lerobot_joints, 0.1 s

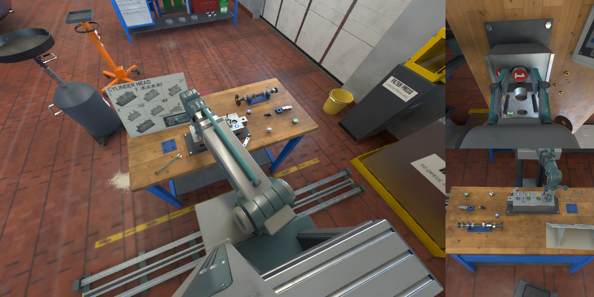R joints -12 95 21 21 0 -95 102, 539 107 106, 0 0 -100, 100 1 0, 43. Torso joints 654. Base. Head -20 60. Camera 18 147 777, 47 -17 -87, -34 -94 0
{"j1.pos": -12.4, "j2.pos": 94.5, "j3.pos": 21.1, "j4.pos": 21.1, "j5.pos": -0.2, "j6.pos": -94.5, "j7.pos": 102.0, "grip.pos": 44, "t1.pos": 654.1, "forward.pos": 0.0, "left.pos": 0.0, "turn_left.pos": 0.0, "pan.pos": -19.9, "tilt.pos": 59.9}

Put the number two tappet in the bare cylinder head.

{"j1.pos": -12.1, "j2.pos": 95.9, "j3.pos": 20.7, "j4.pos": 20.7, "j5.pos": 0.5, "j6.pos": -95.5, "j7.pos": 102.0, "grip.pos": 53, "t1.pos": 654.2, "forward.pos": 0.0, "left.pos": 0.0, "turn_left.pos": 0.0, "pan.pos": -19.9, "tilt.pos": 59.9}
